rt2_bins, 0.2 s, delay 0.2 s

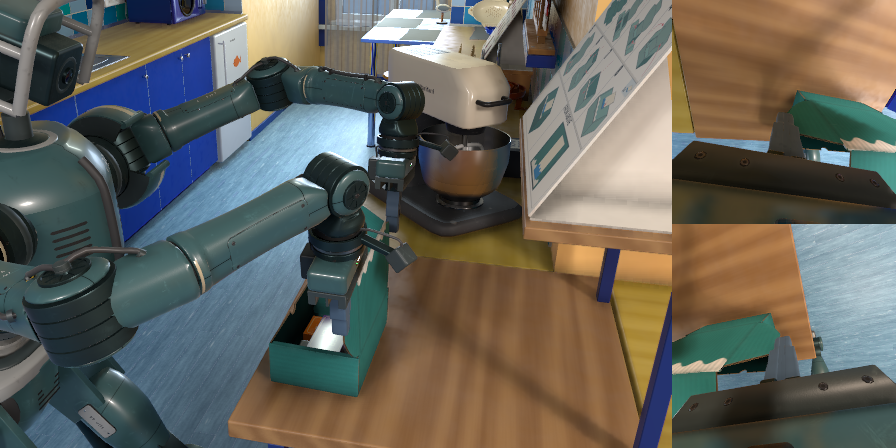R 525 -98 162, 1 14 -99, -6 -99 -14, 0. L 549 221 161, 0 -14 -99, -7 -99 14, 0. Base. Camera 672 -836 658, -19 89 -42, 98 21 1

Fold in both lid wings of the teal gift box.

0 120 132 128 128 128 128 254 120 126 128 128 128 128 255 128 128 128
